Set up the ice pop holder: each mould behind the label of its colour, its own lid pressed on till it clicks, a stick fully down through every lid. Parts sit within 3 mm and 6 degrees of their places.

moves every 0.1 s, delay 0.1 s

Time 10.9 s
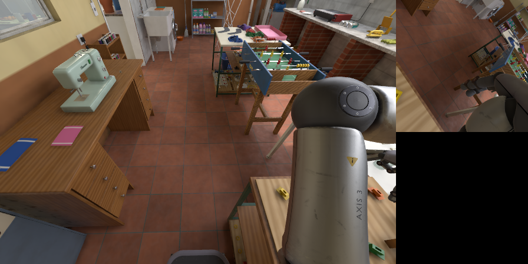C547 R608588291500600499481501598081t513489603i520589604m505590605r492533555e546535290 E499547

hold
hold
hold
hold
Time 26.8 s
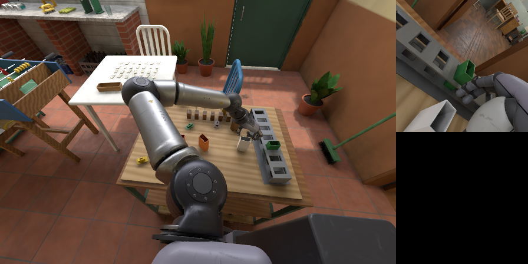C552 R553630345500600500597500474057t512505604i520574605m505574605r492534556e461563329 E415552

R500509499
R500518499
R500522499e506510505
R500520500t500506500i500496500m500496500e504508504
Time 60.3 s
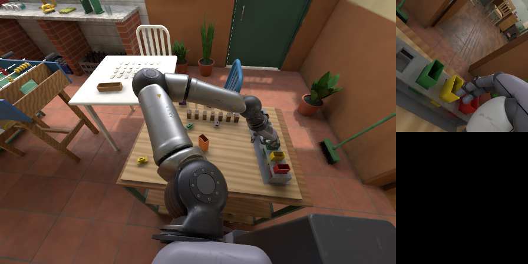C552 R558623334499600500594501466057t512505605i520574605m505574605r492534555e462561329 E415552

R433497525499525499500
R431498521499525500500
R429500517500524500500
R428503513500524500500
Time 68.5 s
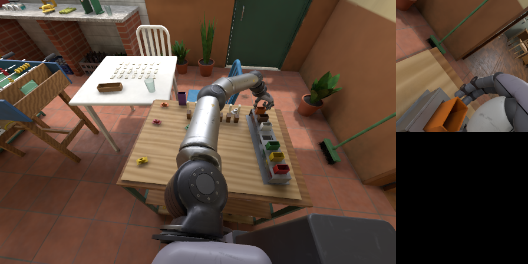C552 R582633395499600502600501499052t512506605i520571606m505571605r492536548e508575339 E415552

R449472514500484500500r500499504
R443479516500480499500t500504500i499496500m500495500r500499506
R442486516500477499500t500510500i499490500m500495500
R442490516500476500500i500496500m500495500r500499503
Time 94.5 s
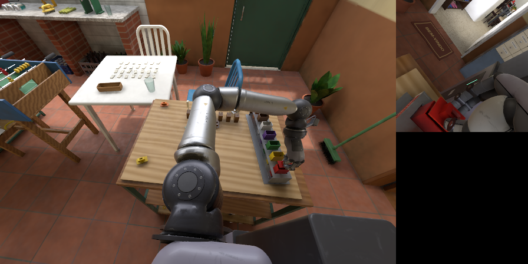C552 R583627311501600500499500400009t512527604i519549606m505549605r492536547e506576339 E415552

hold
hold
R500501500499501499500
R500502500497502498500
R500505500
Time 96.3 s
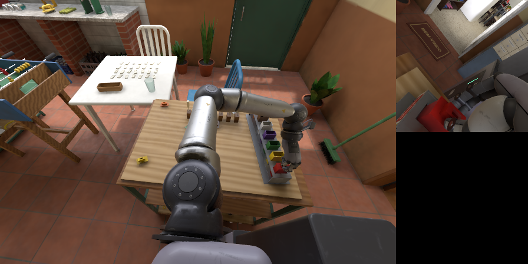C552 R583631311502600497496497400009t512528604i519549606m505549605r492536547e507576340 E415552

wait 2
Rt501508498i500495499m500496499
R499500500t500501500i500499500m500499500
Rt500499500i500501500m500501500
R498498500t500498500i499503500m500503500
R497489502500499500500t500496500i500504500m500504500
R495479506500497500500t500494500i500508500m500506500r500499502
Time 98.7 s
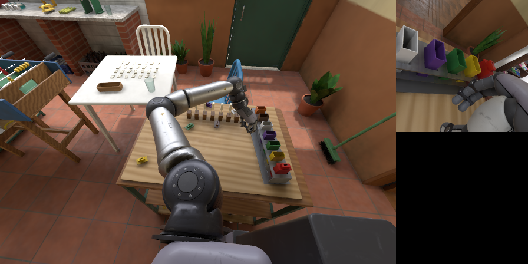C552 R551629358501600500575499433026t513520604i520558605m505559606r492534555e467583332 E415552

R464510537500475501500
R464511537500475500500
R463513536500475500500
R463515535501476500500
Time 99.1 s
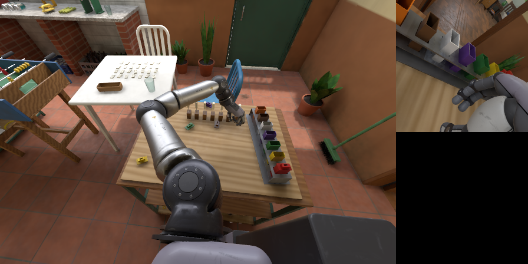C552 R540633370501600500590499456026t513520604i520558605m505559606r492534555e461584329 E415552

R464520533501478501500e489508491
R466523530501482501500
R473526523500486501500
R482525515500491500500
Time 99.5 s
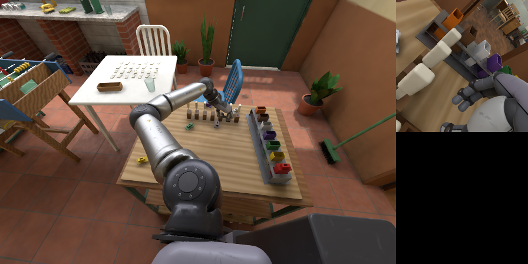C552 R529639380500600500597500477026t513520604i520558605m505559606r492534555e458587326 E415552

R490518507500495500500
hold
R498504500
hold
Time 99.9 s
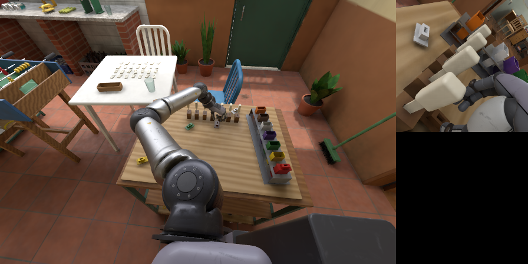C552 R526645383500600500599500483026t513520604i520558605m505559606r492534555e458588326 E415552

hold
hold
R501507499
R501514499
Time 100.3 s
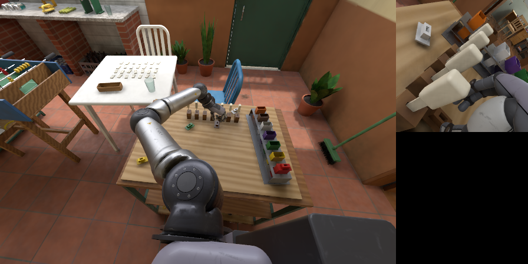C552 R526646383500600500599500483026t513520604i520558605m505559606r492534555e458588326 E415552

R501519499
R500518499t500503500i500497500m500495499
R500514499t500504500i500496500
R500508499501499500500t500504500i500496500m500495500
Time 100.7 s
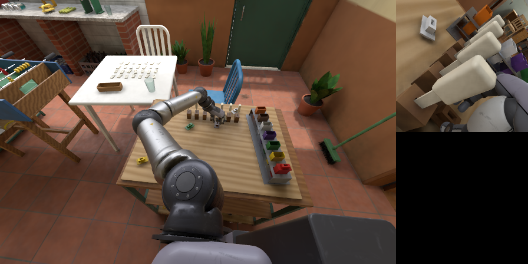C552 R526651383500600500599500483021t513522604i520556605m505555605r492534555e459591326 E415552

R500504499t500504500i500496500m500496500
R500502499i500496500m500496500
Rt500503500i500495500m500495500
Rt500503500i500495500m500495500
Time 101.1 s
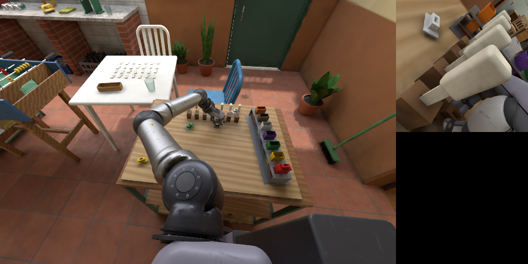C552 R526653384500600501599500484013t513526604i520551605m505551605r492534555e459591326 E415552

Rt499499500i500495500m500499500
R500497499t500505499i500498499m500498499
R500486499t501513496i499496498m500496497r500500498
R500472499t502519493i499495497m500493496e496491500
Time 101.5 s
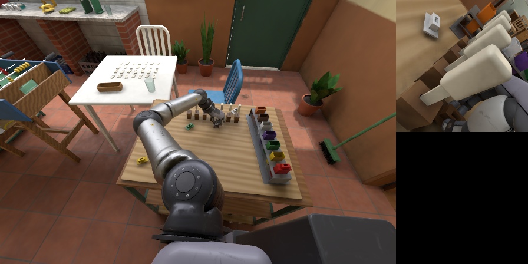C552 R526652383500600501599500484010t513526604i520549605m505549605r492534555e459591326 E415552

R500453499500497500500t502517494i499494497r500500497e492483499
R500439499500494500500i499492497m499492497e490478498
R502432499500488500500t501515495r500500498e489473497
R504432498500483500500r500500498e489471496
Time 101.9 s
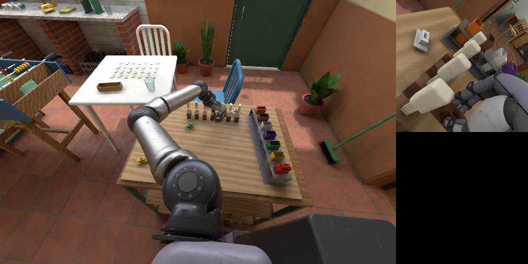C552 R526636384500600501599500489009t513528604i520550605m505549605r492534552e456584325 E415552

R506437498500478500500e491471496
R508443498500476500500r500500498
R511447498500474500500
R514451498500474500500r500501498
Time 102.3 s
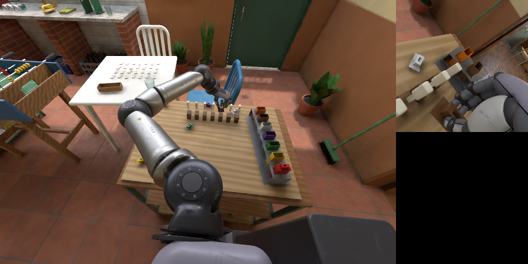C552 R528619383500600500599500514009t513528604i520549605m505549605r492534549e453576324 E415552

R519453498500473500500
R524456498500473499500
R530460497500473499500
R535466497500473499500r500501499e526471512
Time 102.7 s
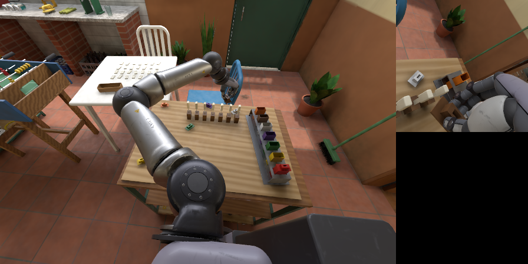C552 R535605383499600500591500541009t513528604i520549605m505549605r492535548e456565325 E415552

R540474496500473500500e533475515
R545482496500473500500
R548490496500473499500
R549498497500473499500
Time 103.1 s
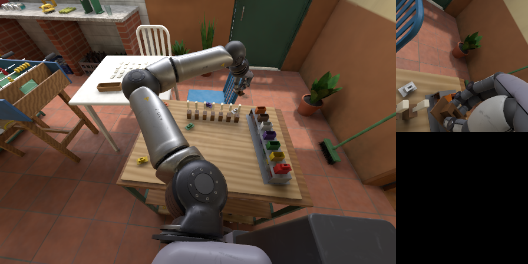C552 R548597383499600500575501566009t513528604i520549605m505549605r492536547e467556330 E415552

R549504497500473499500
R548509497500473499500
R547514497500473499500
R546518496501473499500
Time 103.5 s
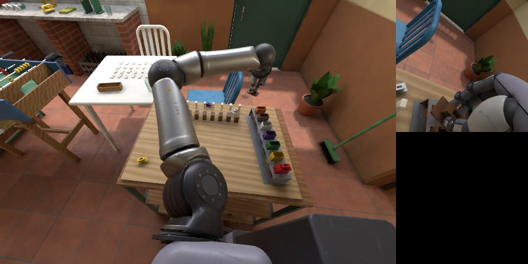C552 R563599382500600499554501584009t513528604i520549605m505549605r492536547e483556336 E415552

R543523497501473500500e557534513
R540527497501473500500e559543510
R535533497500473500500e556545505
R531538497500474499500
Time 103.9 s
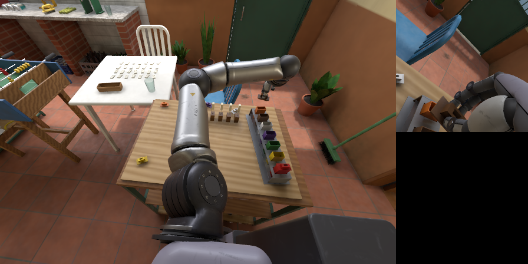C552 R576607382500600499527501596009t513528604i520549605m505549605r492536547e501567339 E415552

R525545496501477500500
R518549497501480500500
R511546498501486500500
R505537499501491500500
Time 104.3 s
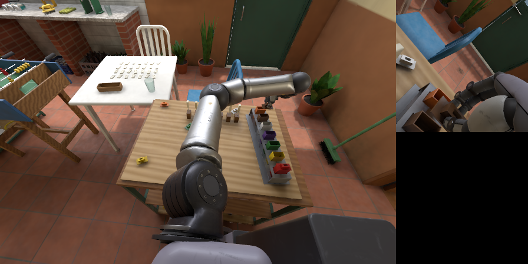C552 R583621381500600499505501600009t513528604i520549605m505549605r492536547e513576338 E415552

R501524499
hold
hold
hold
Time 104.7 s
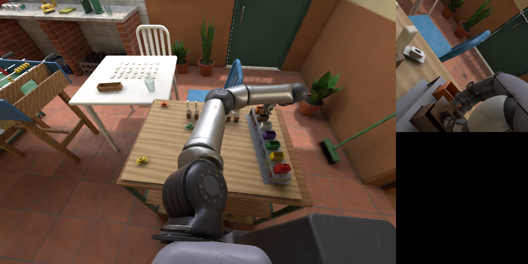C552 R583628381500600500501500600009t513528604i520549605m505549605r492536547e515578338 E415552

hold
hold
R498501498501498498500
R497504498501497497500
R496506498
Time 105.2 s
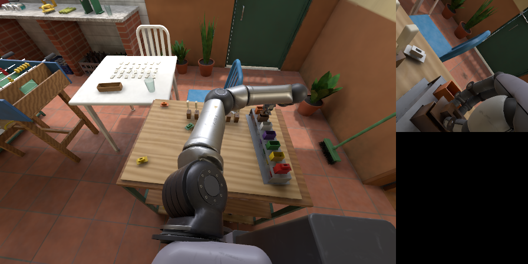C552 R583628381501600501499499600009t513528604i520549605m505549605r492536547e515578338 E415552

R497507498501499498500
R498507499
R499507499
R499506499
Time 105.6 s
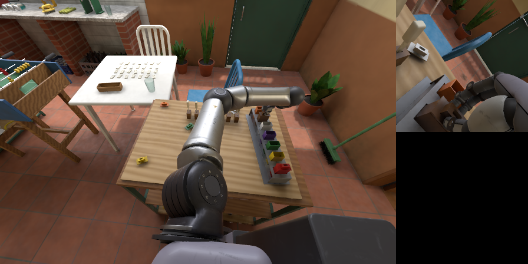C552 R583631381503600501498499600009t513528604i520549605m505549605r492536547e514578338 E415552

R499506499
R499506499
R499508499t502516494m500492496r500501499
hold
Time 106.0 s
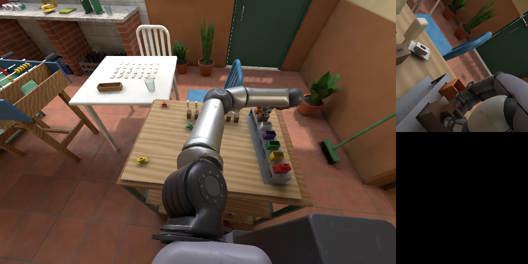C552 R583632381503600502498498600009t513528604i520549605m505549605r492536547e515578338 E415552

hold
R499504500
R499501499
hold
hold
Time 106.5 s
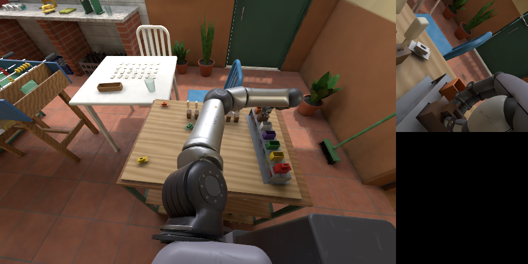C552 R583632381503600501498499600009t513528604i520549605m506549605r492537546e515578338 E415552

R499501499
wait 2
R499500499t501508498i499496499m499496498
Rt499500500i500499500m500499500
R499499499t500498500i500501500m500501500
R499497500t500498500i500503500m500503500
R497487501500499500500t500497500i500505500m500504500
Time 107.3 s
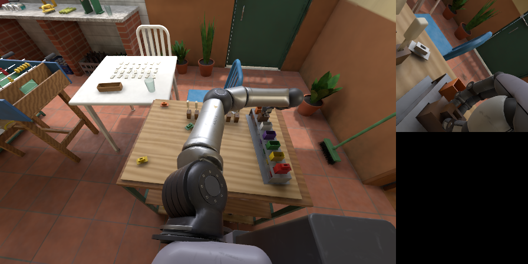C552 R583632381503600501499499600013t513525604i520551605m506551605r492537546e514578338 E415552

R493477504500497499500t500496500i500506500m500506500r500499502
R476477511501493497500t500497500m500505500r500498505
R458487519501488496500t500497500i500504500m500505500r500498506
R445502527501485495500r500498505
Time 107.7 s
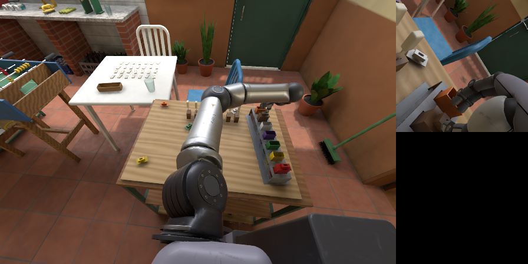C552 R578626384505600502493498600023t513522604i520557605m506557605r492535551e510575339 E415552

R442514534500482496500r500499504
R451521544499480498500
R462526552498478500500r500500502
R471530552498477501500
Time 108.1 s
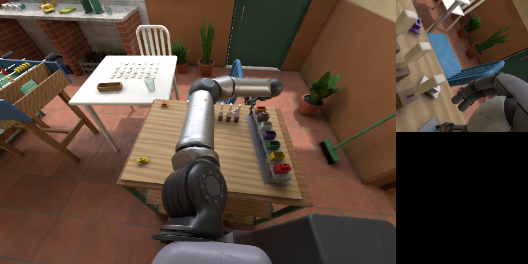C552 R563632397507600503472499596026t513520604i520558605m506559605r492534555e505572340 E415552

R477534546499479501500
R482534532500484501500
R487531518500490501500
R492522508
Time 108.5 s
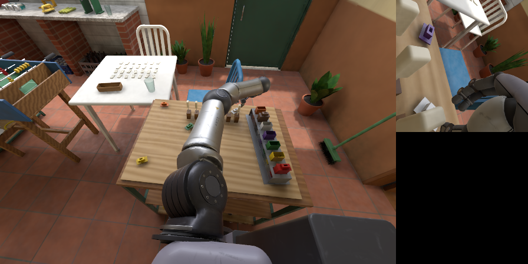C552 R556642409506600502454501589026t513520604i520558605m506559605r492534555e516581337 E415552

R496512502
R498504500501499500500
hold
hold
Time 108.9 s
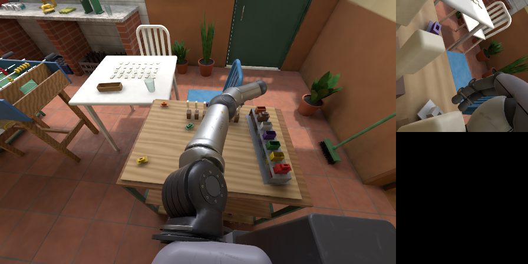C552 R556645410505600503453500588026t513520604i520558605m506559605r492534555e518583336 E415552

hold
R499507499
R499514499
R499518499
R499518499t500503500i500497500m499496500
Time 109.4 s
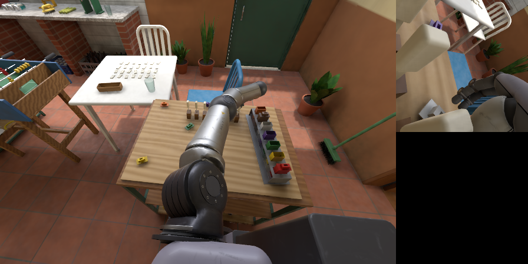C552 R556648410505600503452500588026t513520604i520558605m506559605r492534555e520585335 E415552

R499513498t500504500i500496500
R499508498i500496500m500496500
Rt500503500i500496500m500496500
R498501499t500503500i500496500m500496500
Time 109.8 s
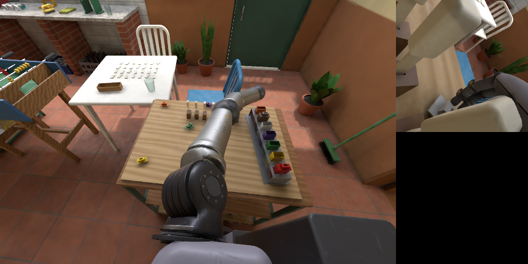C552 R556652410505600503453500588018t513524604i520554605m505555605r492534555e522587334 E415552

Ri500496500m500495500
Rt500503500i500496500m500495500
Rt500501500i500495500m500495500
R499497498i499500500m500499500
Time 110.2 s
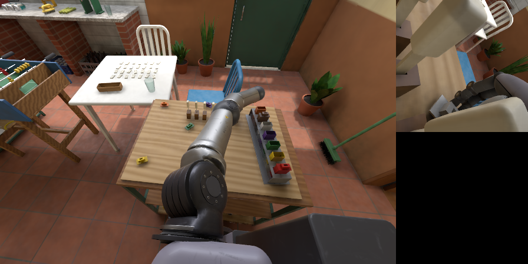C552 R556653410505600503452500588012t513526604i521550605m505550605r492534555e522587334 E415552

R499488498500501500500t500507498i499498499m500498498r500500499
R499476498500502500500t501514496i498496498m500495497r500500497
R500459497500505500500t501517494i499493497m499493496
R501446494500507500500r500500498
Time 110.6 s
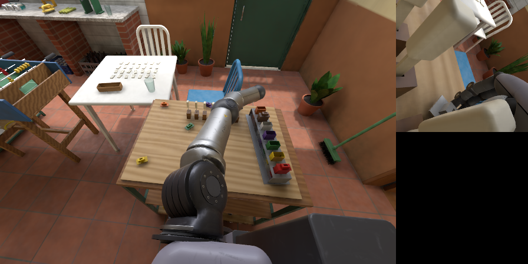C552 R556649410505600503454500589010t513527604i520550605m506549605r492534554e518584336 E415552

R504437489500510500500i499492498m499492497r500500498
R508435484500512500500r500500498
R513438475500514500500i498491497r500500498
R519444467500515499500m500492496r500500498
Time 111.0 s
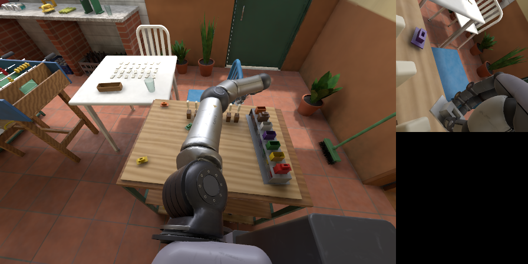C552 R558631406505600502463500593009t513528604i520550606m505549605r492534551e509574339 E415552

R525456457500515500500
R530469450500515500500i499492497r500501498
R533483445500514500500
R535494442500514500500
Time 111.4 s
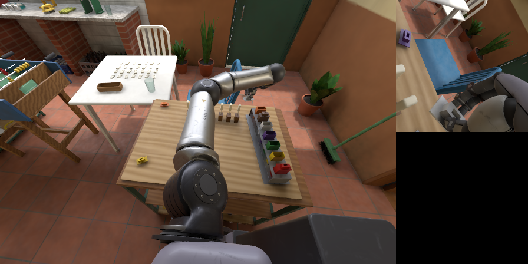C552 R566617394506600502479500598009t513527604i520549605m505549605r492534549e504571340 E415552

R536503441500514500500
R535510443500514500500r500501499
R531517449500512500500
R526522457499510500500
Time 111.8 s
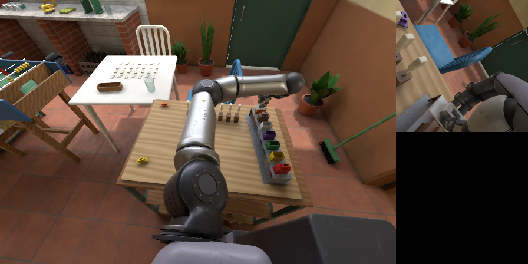C552 R577618376506600501494499600009t513527604i520549605m505549605r492535548e507573339 E415552

R517524470
R510523481499504499500
R504517490
hold
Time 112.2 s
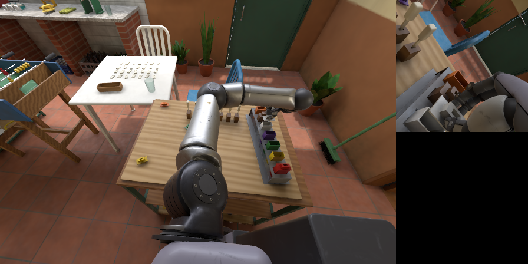C552 R583626367506600500501500600009t513527604i520549605m505549605r492536547e510575339 E415552

R500503498500501500500
hold
hold
hold
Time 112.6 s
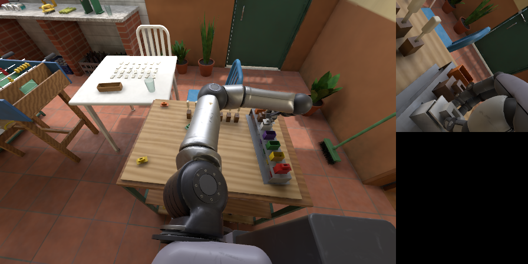C552 R583628366506600500502500600009t513527604i520549605m505549605r492536547e510575339 E415552

R499501499502499501500
R499504499504498502500
R499506499504497503500
R499507500503498502500
R499507500
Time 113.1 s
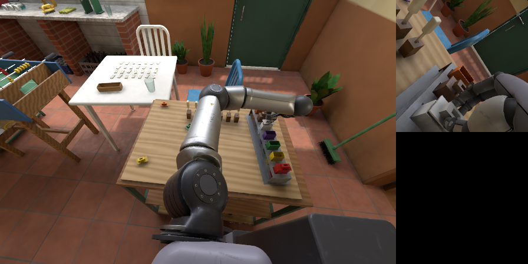C552 R583629367504600503500497600009t513527604i520549605m505549605r492536547e512576339 E415552

R499507500
R499507499
R499507499
R499506499
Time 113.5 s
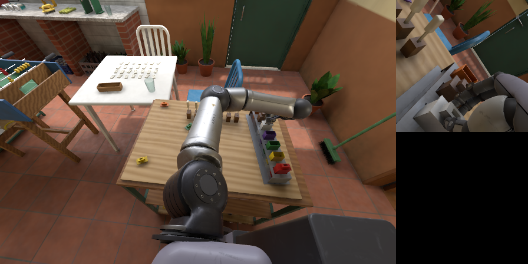C552 R583631367504600504500496600009t513527604i520549605m505549605r492536547e512576338 E415552

R499507499
hold
hold
R499503500
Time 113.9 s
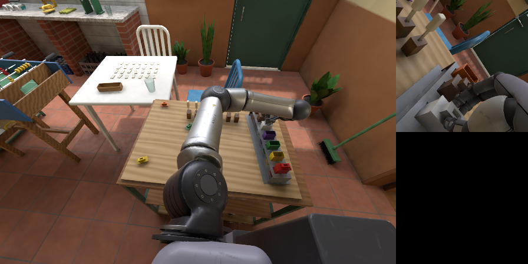C552 R584632367504600504499496600009t513527604i520549605m505549605r492536547e513577339 E415552

R499501500
R499500500
hold
hold
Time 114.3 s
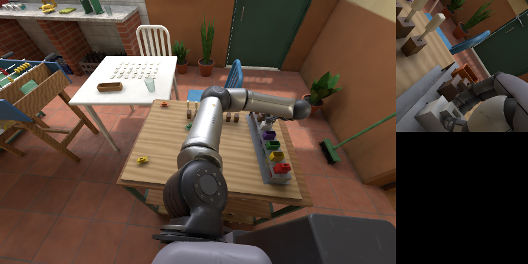C552 R584632367504600504500496600009t512527604i520549605m505549605r492536547e512577339 E415552

hold
Rt500508498i499496499m500496499
R498499499t501500500i500499500m500499500
Rt500499500i500501500m500501500
R498497499t500498500i500503500m500503500
R496487501t500497500i500504500m500504500
R490476503t500495500i500507500m500507500r500499502
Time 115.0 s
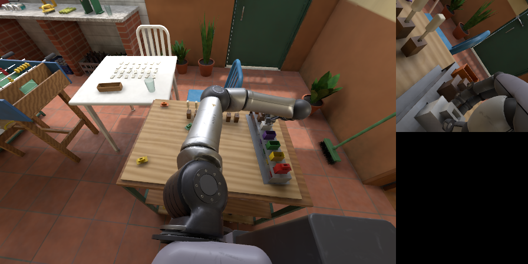C552 R583631367504600504500496600015t513524604i520552605m505552605r492536547e512576338 E415552

R473471510t500497500r500499504
R455473517t500498500i500504500m500504500r500498505e458472504
R440480524500499500500t500499500i500502500m500502500r500499505e447463501
R432486527r500500504e444461497
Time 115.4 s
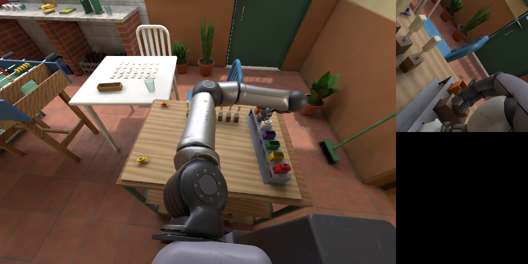C552 R572624371504600504499496600024t512521604i520558605m505558605r492533553e501570340 E415552

R430491528500499501500m500501500
R429493528499499501500
R428496528499498501500
R427498529
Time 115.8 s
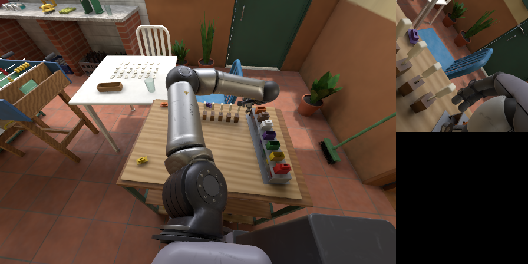C552 R551621381503600504498496600025t512521604i520558605m505559605r492534555e484559337 E415552

R427499529
R427500529499499500500
R427500529499498500500
R428499529
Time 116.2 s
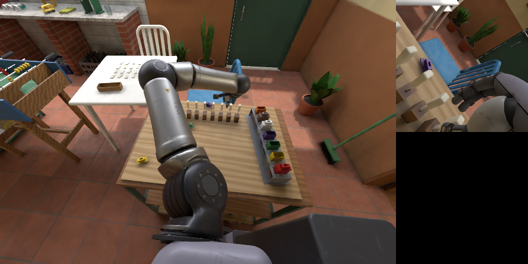C552 R529621390503600503497497600025t512521604i520558605m505559605r492534555e471553331 E415552

R428499529499498501500
R428499529
R428499529
R428499529500499501500e477506487
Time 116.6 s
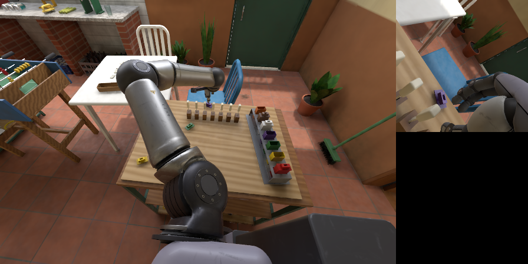C552 R507621399502600502495499600025t512521604i520558605m505559605r492534555e462551325 E415552

R428500529
R428500529500498501500
R428501529
R428503529e488522498
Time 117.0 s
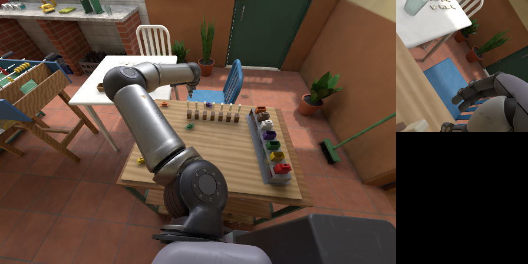C552 R485622409501600501494499600025t512521604i520558605m505559605r492534555e456554322 E415552

R429507528500499501500e490529501
R430513528500499501500e495536506
R433522527e501543510
R438531525500499501500
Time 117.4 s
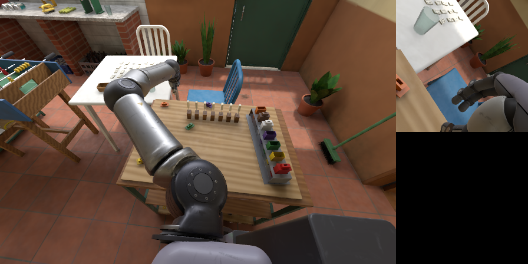C552 R463625418501600501493499600025t512521604i520558605m505559605r492534555e454564323 E415552

R449541520500499501500
R462547515
R477546509500499501500
R488539504
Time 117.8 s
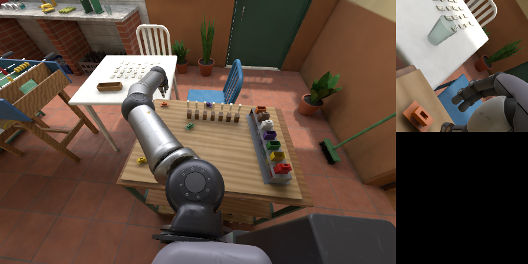C552 R449639424501600500492500600025t512521604i520558605m505559605r492534555e459578328 E415552

R495525501
hold
R500504499
hold
